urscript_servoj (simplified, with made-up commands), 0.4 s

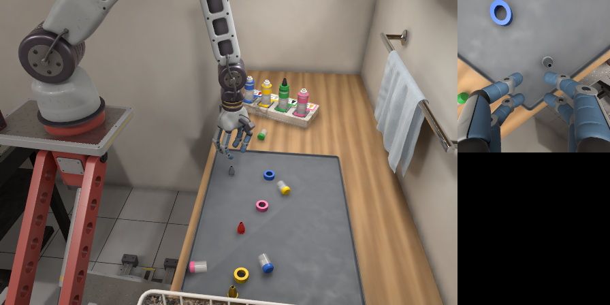R joints 74 44 125 1 12 144, 301 -422 72, 1 0 -100, -77 64 -1, 30, tips 18 -23 146, 18 23 147, -18 23 146, -18 -23 147. Torso joints 562. Base. Camera -582 -596 739, 78 17 -60, 20 -98 -1
servoj([1.2967, 0.7607, 2.1733, 0.0231, 0.2041, 2.5137])
rq_move(195)
set_thumb([0.018, -0.023, 0.146])
set_index([0.018, 0.023, 0.147])
set_middle([-0.018, 0.023, 0.146])
set_ring([-0.018, -0.023, 0.147])
set_torso([0.562])
set_base([0.000, 0.000, 0.0000])

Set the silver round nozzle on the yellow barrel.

servoj([1.3487, 0.7807, 2.2161, -0.0133, 0.1408, 2.5328])
rq_move(196)
set_index([0.018, 0.022, 0.147])
set_ring([-0.018, -0.023, 0.146])
